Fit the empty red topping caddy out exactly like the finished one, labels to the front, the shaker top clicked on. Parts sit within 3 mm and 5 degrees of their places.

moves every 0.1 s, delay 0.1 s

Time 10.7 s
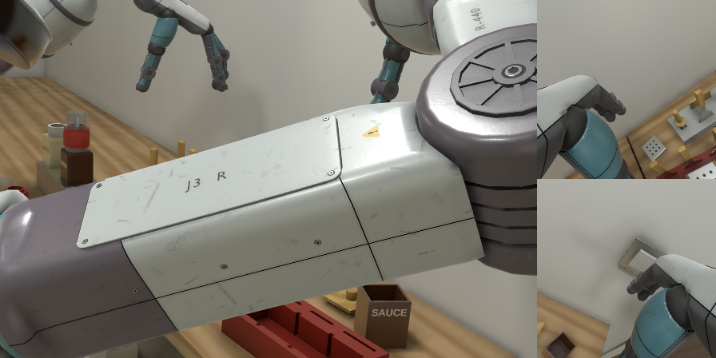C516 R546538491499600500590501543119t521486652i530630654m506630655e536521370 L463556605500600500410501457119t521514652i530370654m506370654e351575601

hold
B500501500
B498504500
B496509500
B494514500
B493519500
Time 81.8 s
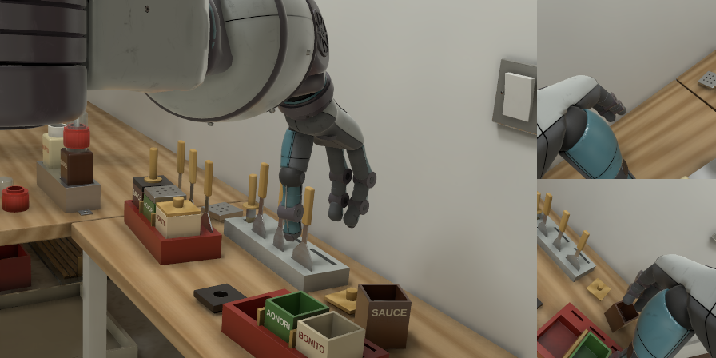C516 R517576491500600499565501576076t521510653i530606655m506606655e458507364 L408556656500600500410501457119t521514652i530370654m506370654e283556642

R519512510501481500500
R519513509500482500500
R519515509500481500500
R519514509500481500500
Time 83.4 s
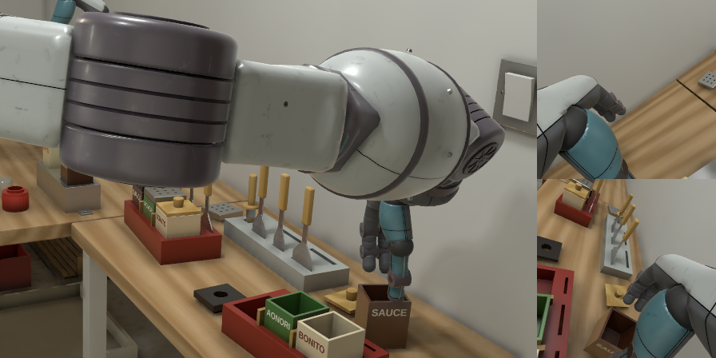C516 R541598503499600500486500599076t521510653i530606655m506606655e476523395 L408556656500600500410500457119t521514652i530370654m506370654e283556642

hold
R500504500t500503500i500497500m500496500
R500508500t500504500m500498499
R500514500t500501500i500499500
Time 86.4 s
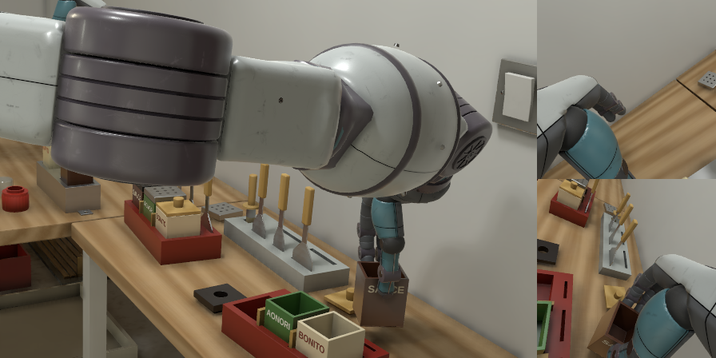C516 R539595503500600499493501600054t523520653i530595655m506593656e475520391 L408556656500600500410500457119t521514652i530370654m506370654e283556642

R473477498501520500500
R474481498501521501500
R473485499501521501500
R473487499500521500500e487479481
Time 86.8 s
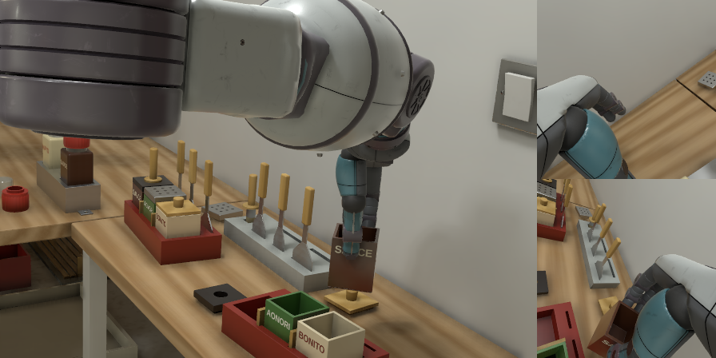C516 R528584503500600500520500598054t523520653i530595655m506593656e469511380 L408556656501600500410501457119t521514652i530370654m506370654e283556642

R472488499500520500500
R473487499500521500500
R473490499500521501500
R474492498500521501500
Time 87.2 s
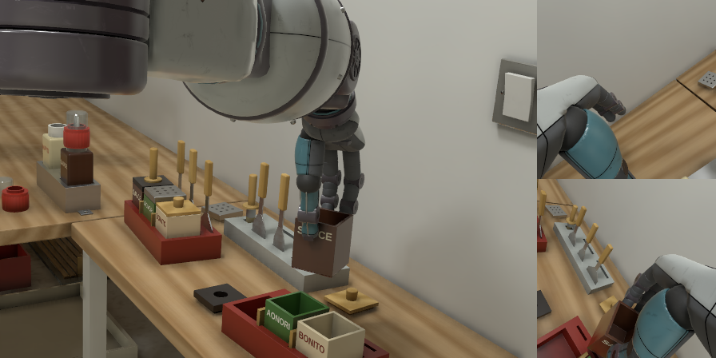C516 R517579502500600500547500588054t523520653i530595655m506593656e464504374 L408556656501600500410501457119t521514652i530370654m506370654e283556642

R474496498500521501500
R474501499500521500500
R476515499500519500500e502501503
R480526500500516500500e506505506
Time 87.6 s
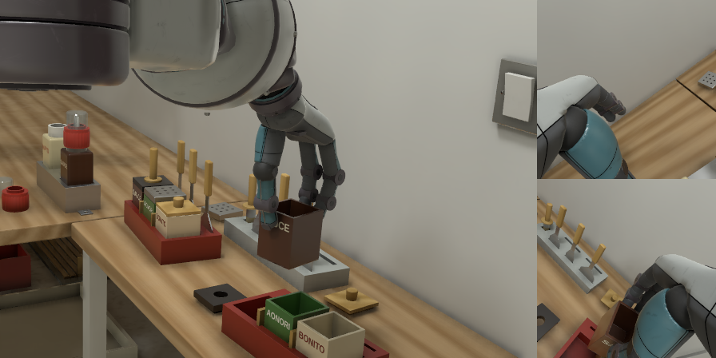C516 R508577501500600500568500573054t523520653i530595655m506593656e462503371 L408556656500600500410500457119t521514652i530370654m506370654e283556642

R487530500500510501500e505508506
R494525500e504509504
R500514499e502505503
hold
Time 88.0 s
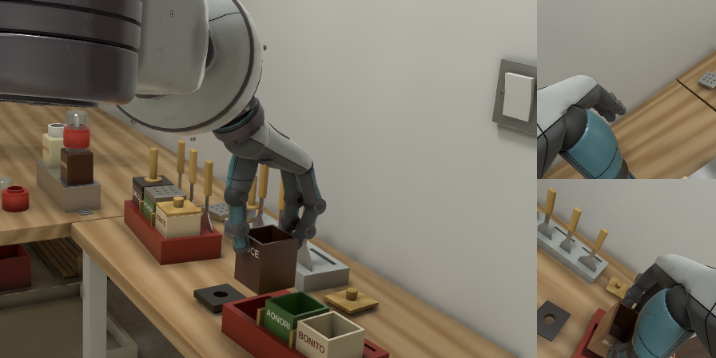C516 R501587501500600500581500559054t523520653i530595655m506593656e464505373 L408556656500600500410500457119t521514652i530370654m506370654e283556642

hold
hold
hold
R500501500499499499500
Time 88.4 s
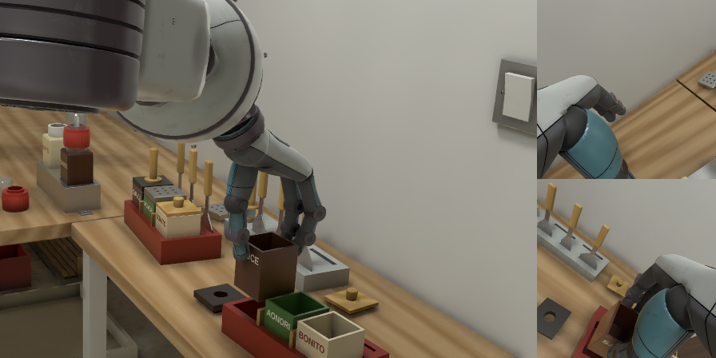C516 R501589501499600500581501559054t523520653i530595655m506593656e464506373 L408556656500600500410501457119t521514652i530370654m506370654e283556642

R500502500499498499500
R500503500
R501504500
R500508500
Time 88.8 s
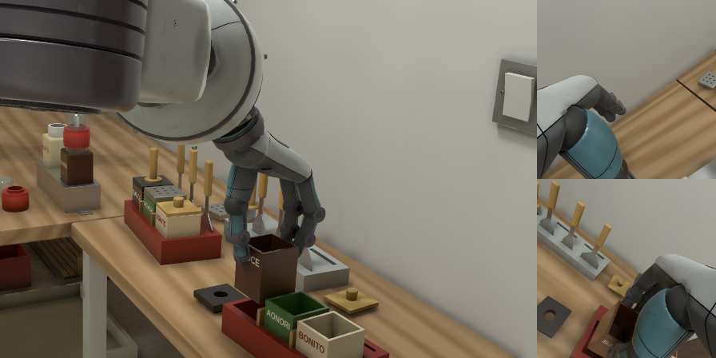C516 R501590501500600499580500560054t523520653i530595655m506593656e464506373 L408556656500600500410500457119t521514652i530370654m506370654e283556642

R500512500
R500516500
R500518500
R500520500e503507504
